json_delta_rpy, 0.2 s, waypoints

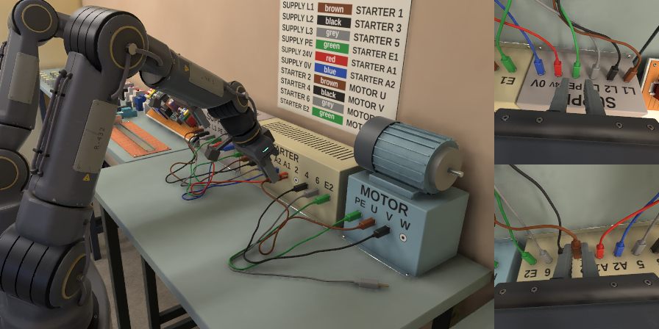R 578 -86 102, 50 -4 -87, 6 100 -1, 12. L 599 274 134, 51 -1 -86, 0 100 -1, 21. Base. Camera 5 -831 526, 52 76 -39, 83 -56 0

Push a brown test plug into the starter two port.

{"right": {"position": {"x": 22.8, "y": 2.7, "z": -14.1}, "rotation": {"roll": 0.5, "pitch": 0.0, "yaw": 3.2}, "grip": 0.00}, "left": {"position": {"x": 0.2, "y": 0.1, "z": -0.2}}}
